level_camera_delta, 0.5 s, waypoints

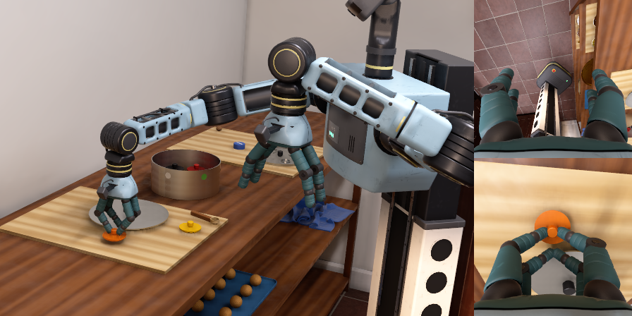R -239 715 1641, 0 100 0, -95 0 32, 9, tips 19 -13 129, 19 12 130, -19 6 127, -19 -4 127. L 104 430 1192, 1 100 0, -83 0 56, 112, tips 19 66 131, 19 -66 131, -19 -66 131, -19 66 131. Base. Camera 1536, 2 30 95, 100 -6 0

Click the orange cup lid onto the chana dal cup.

R547453606500442500491t500519491i500471483m500479488r500520487 L500500501499501500500 B500500500
